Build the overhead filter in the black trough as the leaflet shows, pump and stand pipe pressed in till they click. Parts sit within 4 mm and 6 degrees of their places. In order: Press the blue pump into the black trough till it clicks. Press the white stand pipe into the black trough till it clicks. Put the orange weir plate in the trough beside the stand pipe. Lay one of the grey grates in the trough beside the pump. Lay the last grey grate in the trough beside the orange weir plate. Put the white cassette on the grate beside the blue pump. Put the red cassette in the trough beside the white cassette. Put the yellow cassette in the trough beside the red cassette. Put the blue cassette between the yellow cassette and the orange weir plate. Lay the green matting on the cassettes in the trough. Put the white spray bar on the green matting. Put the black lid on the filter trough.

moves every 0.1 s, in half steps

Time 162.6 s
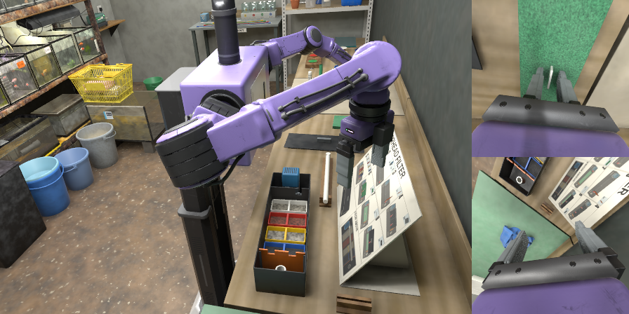C532 R554608392500600500581500558094e478568359 L627696615500600500530500595013e561592597

L500500500
hold
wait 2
L500484500
L500470500
L500458500
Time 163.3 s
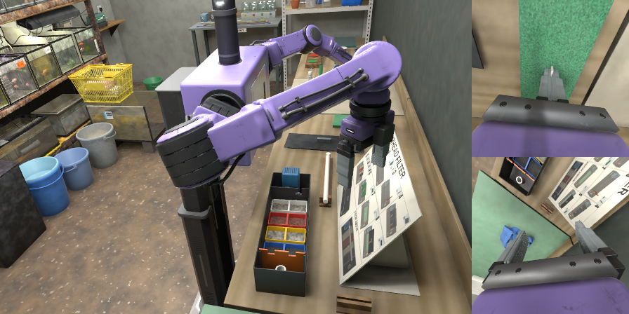C532 R554608392500600500581500558094e478568359 L627694615500600500530500595003e561590598

L497458499
L497470499
L500484500
hold
hold
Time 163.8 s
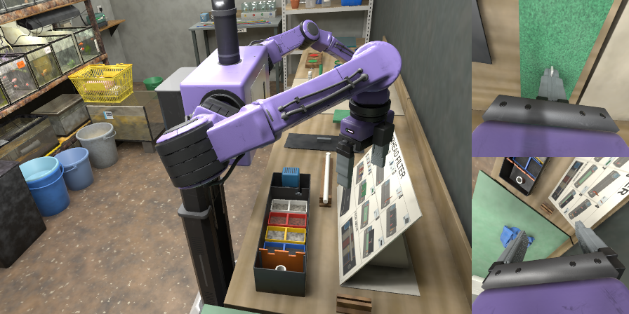C532 R554608392500600500581500558094e478568359 L627688615500600500530500595003e559587599

hold
hold
B500500499
B500500497
hold
B495500492
